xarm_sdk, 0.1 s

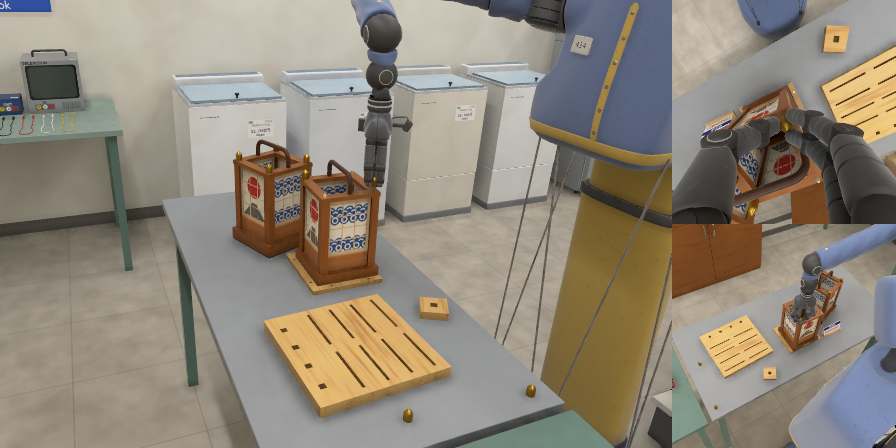R 593 -255 1095, 0 1 -100, 56 83 1, 6, tips 0 -16 176, 15 12 177, -15 12 177. Base. Camera 1362 958 1620, -43 -80 -42, -89 46 4
arm.set_servo_cartesian([592.7, -254.7, 1095.2, 179.6, 0.0, 145.8])
arm.set_gripper_position(32)
arm.move_thumb(0.0, -15.9, 176.2)
arm.move_index(15.2, 12.2, 177.0)
arm.move_middle(-15.2, 12.4, 177.4)
base.move(0.0, 0.0, 0.0)

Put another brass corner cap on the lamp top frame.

arm.set_servo_cartesian([592.5, -254.2, 1089.8, 179.5, 0.0, 145.8])
arm.set_gripper_position(0)
arm.move_thumb(0.0, -11.4, 174.3)
arm.move_index(15.2, 6.3, 175.1)
arm.move_middle(-15.2, 10.3, 176.4)
